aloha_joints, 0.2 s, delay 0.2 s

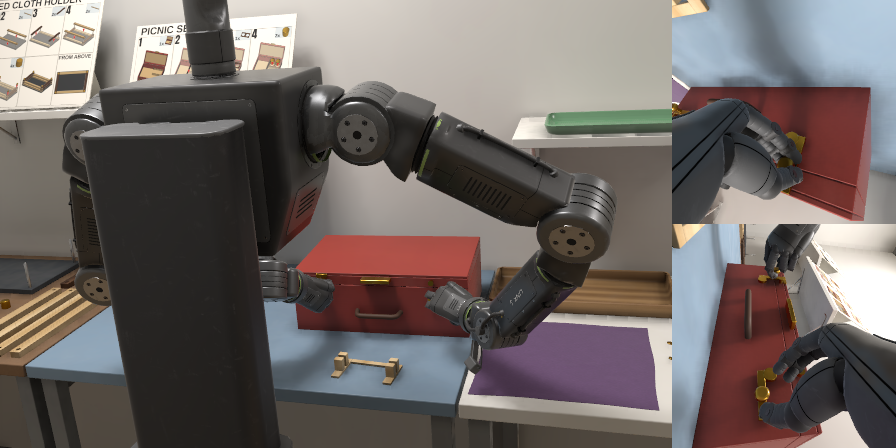R joints 7 67 -69 98 -128 -43 124, 393 -248 880, 87 15 -47, 10 88 46, 29, tips 13 18 105, 20 60 105, 5 61 105, -8 34 55, -18 33 50. L joints 17 27 -78 111 -38 -66 -48, 414 24 906, 97 25 -6, -14 71 69, 3, tips 13 -30 104, 20 -43 104, 6 -48 105, -9 -36 47, -18 -35 43. Torso joints 840. Base. Camera -895 -493 1468, 90 32 -29, 31 -95 -8
[0.300, 0.465, -1.364, 1.942, -0.666, -1.146, -0.835, 0.04, 0.013, -0.030, 0.104, 0.020, -0.043, 0.104, 0.006, -0.048, 0.105, -0.009, -0.036, 0.047, -0.018, -0.035, 0.043, 0.129, 1.174, -1.206, 1.719, -2.231, -0.753, 2.164, 0.36, 0.013, 0.018, 0.105, 0.020, 0.060, 0.105, 0.005, 0.061, 0.105, -0.008, 0.034, 0.055, -0.018, 0.033, 0.050, 0.840, 0.000, 0.000, 0.000]

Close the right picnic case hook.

[0.298, 0.461, -1.367, 1.939, -0.669, -1.146, -0.834, 0.00, 0.014, -0.054, 0.093, 0.019, -0.040, 0.103, 0.004, -0.031, 0.094, -0.009, -0.037, 0.047, -0.018, -0.034, 0.043, 0.160, 1.140, -1.211, 1.675, -2.250, -0.739, 2.194, 0.36, 0.013, 0.018, 0.105, 0.020, 0.060, 0.105, 0.005, 0.061, 0.105, -0.008, 0.034, 0.056, -0.018, 0.033, 0.050, 0.840, 0.000, 0.000, 0.000]
